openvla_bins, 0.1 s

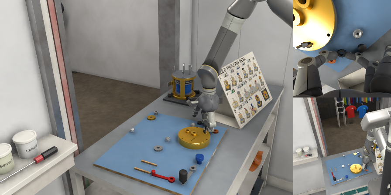R 288 143 1353, 4 93 36, -10 -36 93, 21, tips 0 -25 159, 30 125 157, 0 20 160, -30 125 157. Base. Camera 1522, -4 -91 -41

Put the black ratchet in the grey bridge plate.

128 128 128 128 128 128 9 128 130 127 128 124 132 128 126 127 128 125 130 128 128 128
